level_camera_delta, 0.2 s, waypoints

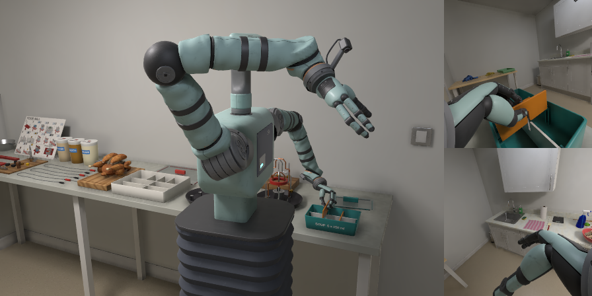R 273 145 747, 73 67 -16, -32 12 -94, 81, tips 13 -10 103, 18 89 104, 3 90 105. L 428 676 1585, -25 73 -63, -74 28 62, 0, tips 17 -38 102, 20 -52 104, 4 -46 101. Base. Camera 1633, -1 25 97, 100 2 0

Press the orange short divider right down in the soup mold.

R500500500 L499506500500500500500t499488495i500503498m499505497 B500500500
